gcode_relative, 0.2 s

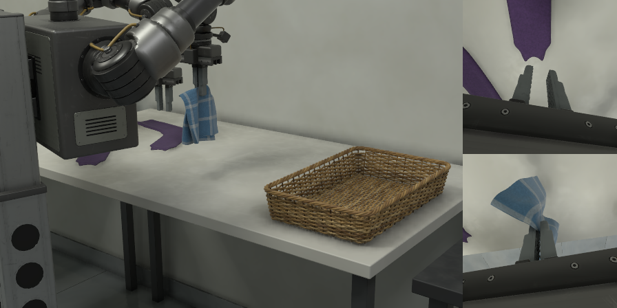R 407 13 237, 0 1 -100, 34 -94 0, 4. L 458 313 134, 0 0 -100, 44 -90 0, 22. Base. Camera -506 -1505 590, 53 80 -29, 83 -56 -2

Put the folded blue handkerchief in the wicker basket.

T1 G91 G1 X0.4 Y-5.6 Z12.7 A0.0 B0.0 C0.0 S5.0
